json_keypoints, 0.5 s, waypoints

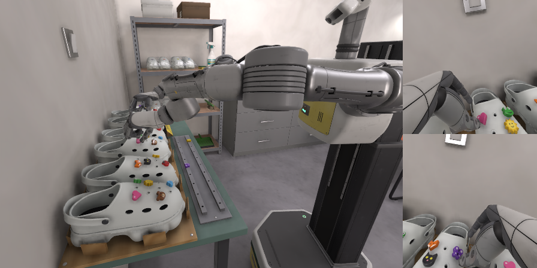R 859 -168 144, 26 48 -83, 92 12 36, 26, tips 13 17 136, 16 73 135, 7 47 80, -11 43 71. L 806 67 143, 45 -32 -83, -88 -31 -36, 21, tips 14 -23 136, 16 -73 136, 7 -47 80, -11 -43 71. Camera 585 732 430, -3 -92 -39, -100 3 -1
{"right": {"points": [827.5, -225.9, 244.5, 837.7, -170.5, 136.0, 880.6, -164.9, 152.9], "thumb": [13.0, 17.4, 136.0], "index": [16.0, 73.1, 135.2], "middle": [7.2, 47.1, 79.8], "ring": [-10.7, 43.1, 71.1]}, "left": {"points": [752.1, 105.3, 243.4, 788.3, 61.0, 136.0, 824.3, 73.6, 150.7], "thumb": [13.8, -22.6, 136.0], "index": [16.4, -72.7, 135.9], "middle": [6.8, -46.7, 79.6], "ring": [-10.7, -43.3, 70.9]}}

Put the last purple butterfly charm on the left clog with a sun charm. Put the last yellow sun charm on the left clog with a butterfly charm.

{"right": {"points": [705.5, -210.7, 239.9, 705.0, -184.6, 121.4, 739.8, -177.3, 128.4], "thumb": [14.7, 27.8, 134.2], "index": [15.8, 72.8, 135.2], "middle": [7.1, 47.2, 79.7]}, "left": {"points": [665.6, 80.6, 237.8, 678.1, 57.2, 119.5, 710.8, 65.9, 126.2], "thumb": [15.4, -29.2, 134.1], "index": [16.2, -72.5, 135.8], "middle": [6.4, -46.7, 79.4], "ring": [-10.7, -43.3, 71.0]}}
